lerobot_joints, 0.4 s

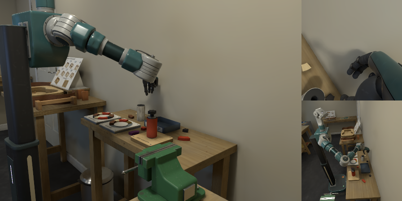R joints 54 44 -66 101 41 -59 37, 599 -100 172, 8 1 -100, 94 34 8, 41, tips 15 19 124, 24 75 125, 6 75 126, -10 40 66, -22 39 60. Torso joints 876. Camera -436 -1062 432, 72 66 -22, 68 -74 1
{"j1.pos": 54.4, "j2.pos": 43.8, "j3.pos": -65.7, "j4.pos": 101.4, "j5.pos": 40.5, "j6.pos": -58.7, "j7.pos": 37.4, "grip.pos": 43, "thumb_x.pos": 15.0, "thumb_y.pos": 18.8, "thumb_z.pos": 124.5, "index_x.pos": 23.5, "index_y.pos": 74.7, "index_z.pos": 125.3, "middle_x.pos": 6.4, "middle_y.pos": 74.9, "middle_z.pos": 125.5, "ring_x.pos": -10.0, "ring_y.pos": 40.1, "ring_z.pos": 66.2, "little_x.pos": -21.6, "little_y.pos": 39.1, "little_z.pos": 59.9, "t1.pos": 875.5}

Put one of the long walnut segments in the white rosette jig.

{"j1.pos": 48.1, "j2.pos": 41.2, "j3.pos": -65.3, "j4.pos": 94.0, "j5.pos": 30.2, "j6.pos": -54.3, "j7.pos": 45.1, "grip.pos": 43, "thumb_x.pos": 15.2, "thumb_y.pos": 19.2, "thumb_z.pos": 124.5, "index_x.pos": 23.5, "index_y.pos": 74.3, "index_z.pos": 125.3, "middle_x.pos": 6.4, "middle_y.pos": 74.5, "middle_z.pos": 125.5, "ring_x.pos": -10.0, "ring_y.pos": 40.1, "ring_z.pos": 66.3, "little_x.pos": -21.3, "little_y.pos": 39.1, "little_z.pos": 59.5, "t1.pos": 875.5}
